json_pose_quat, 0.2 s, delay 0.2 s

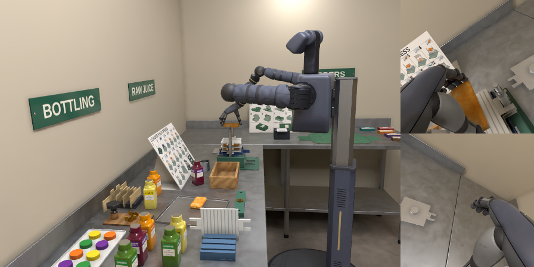R 539 -450 1167, 0 0 -100, 100 0 0, 96, tips 15 -24 116, 21 118 117, 4 119 118, -12 119 114, -28 115 94. L 521 -135 1065, 3 -13 -99, -97 -25 0, 94, tips 16 10 124, 21 -100 125, 4 -99 126, -13 -99 122, -28 -94 107. Base. Camera -156 1631 1414, 44 -87 -21, -90 -44 -5
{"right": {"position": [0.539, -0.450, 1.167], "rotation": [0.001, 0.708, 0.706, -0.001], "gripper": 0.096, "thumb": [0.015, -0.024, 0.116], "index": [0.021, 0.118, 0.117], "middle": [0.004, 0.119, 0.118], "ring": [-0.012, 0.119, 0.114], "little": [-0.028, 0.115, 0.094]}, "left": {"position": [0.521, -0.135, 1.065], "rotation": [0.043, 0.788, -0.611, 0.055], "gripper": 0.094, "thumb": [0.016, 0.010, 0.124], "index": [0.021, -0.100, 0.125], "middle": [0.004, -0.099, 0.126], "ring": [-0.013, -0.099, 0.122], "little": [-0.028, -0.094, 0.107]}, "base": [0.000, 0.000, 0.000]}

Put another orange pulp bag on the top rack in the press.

{"right": {"middle": [0.004, 0.119, 0.117], "ring": [-0.012, 0.120, 0.114]}, "left": {"position": [0.523, -0.144, 1.002], "rotation": [0.042, 0.795, -0.603, 0.055], "gripper": 0.079, "thumb": [0.015, -0.001, 0.127], "index": [0.021, -0.094, 0.127], "middle": [0.004, -0.096, 0.125], "ring": [-0.012, -0.098, 0.122], "little": [-0.028, -0.095, 0.107]}}
